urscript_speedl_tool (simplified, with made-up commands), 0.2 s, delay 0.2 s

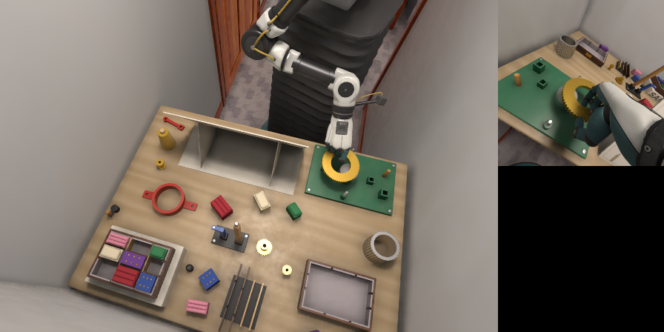R 302 867 474, 14 99 -3, -19 -1 -98, 11, tips 16 29 106, 17 65 110, 6 45 63, -10 43 56, -22 42 50. Base. Camera 953, 0 90 44, 100 1 0

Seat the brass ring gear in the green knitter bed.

speedl(in_tool([-0.010, -0.007, 0.058, 0.00, 0.00, 0.00]), a=5)
rq_move(255)
set_thumb([-0.003, 0.000, 0.005])
set_index([0.000, 0.000, -0.005])
set_middle([0.000, 0.000, 0.000])
set_ring([0.000, 0.000, 0.000])
set_little([0.000, 0.000, 0.000])
set_base([0.000, 0.000, 0.00])
